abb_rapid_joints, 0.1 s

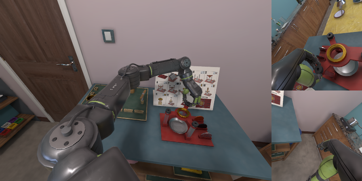R joints 62 69 -35 128 -110 95 -133, 423 -296 251, 0 0 -100, 100 0 0, 96, tips 15 -12 123, 21 106 124, 4 106 125, -13 107 122, -28 104 102. L joints 86 37 -82 58 119 -80 -72, 578 205 151, 2 1 -100, 0 100 1, 17, tips 14 -31 124, 24 -65 126, 6 -62 124, -10 -43 56, -22 -42 51. Torso joints 412. Base. Head 51 38. Camera 79 66 574, 50 61 -62, 77 -63 0
T_ROB_R: MoveAbsJ [61.6,69.4,-34.9,127.6,-110.2,94.6,-132.8], vmax, fine, tool0;
T_ROB_R: g_MoveTo 96.0;
T_ROB_R: Set_thumb [15.0,-12.0,123.1];
T_ROB_R: Set_index [21.1,105.7,124.2];
T_ROB_R: Set_middle [4.0,106.3,125.3];
T_ROB_R: Set_ring [-12.5,106.7,121.6];
T_ROB_R: Set_little [-28.1,104.4,102.2];
T_ROB_L: MoveAbsJ [86.1,36.9,-82.1,57.9,118.8,-79.5,-72.3], vmax, fine, tool0;
T_ROB_L: g_MoveTo 17.2;
T_ROB_L: Set_thumb [13.8,-31.2,123.7];
T_ROB_L: Set_index [23.7,-64.8,125.8];
T_ROB_L: Set_middle [5.6,-62.0,124.3];
T_ROB_L: Set_ring [-10.1,-43.4,55.6];
T_ROB_L: Set_little [-22.0,-42.2,50.6];
Set_torso [412.0];
Set_base [0.0,0.0,0.0];
Set_head [50.8,38.1];

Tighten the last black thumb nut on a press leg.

T_ROB_R: MoveAbsJ [61.6,69.4,-34.8,127.8,-110.1,94.6,-132.7], vmax, fine, tool0;
T_ROB_L: MoveAbsJ [86.6,27.1,-80.9,40.7,119.1,-96.1,-94.7], vmax, fine, tool0;
T_ROB_L: g_MoveTo 2.3;
T_ROB_L: Set_thumb [16.3,-46.0,119.0];
T_ROB_L: Set_index [22.3,-52.3,122.3];
T_ROB_L: Set_middle [5.8,-55.8,122.1];
T_ROB_L: Set_ring [-10.4,-42.8,55.7];
T_ROB_L: Set_little [-21.4,-41.8,51.0];
Set_base [0.1,0.0,0.0];
